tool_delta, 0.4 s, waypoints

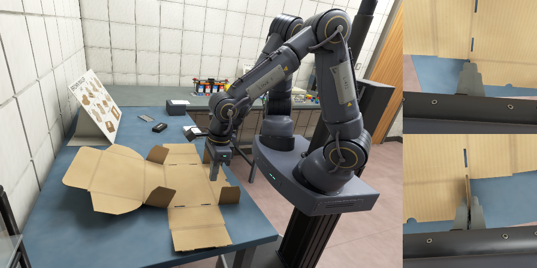R 99 462 811, -36 93 -8, -21 0 98, 2. L 77 396 554, 0 100 0, -21 0 98, 0. Base. Camera 516, 4 42 91, 99 -10 0

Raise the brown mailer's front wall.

R519501498500469500498 L500502500 B500500500
